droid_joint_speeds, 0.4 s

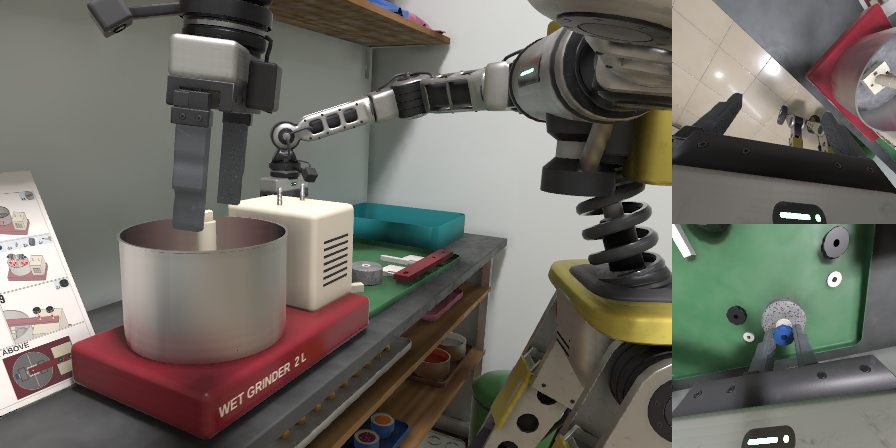R joints 87 50 -107 68 -84 72 -136, 523 -370 102, 0 0 -100, 44 90 0, 25. L joints 96 69 -83 109 -88 97 45, 421 331 280, 10 1 -100, 10 -100 0, 110. Torso joints 421. Base. Camera 266 736 348, 13 -97 -20, -99 -13 3

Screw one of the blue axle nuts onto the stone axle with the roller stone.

[-0.07, -0.03, 0.00, -0.05, 0.00, -0.06, -0.02, 1.00, 0.00, 0.00, 0.00, 0.00, 0.00, 0.00, 0.00, 0.00, 0.000, 0.000, 0.000, 0.000]
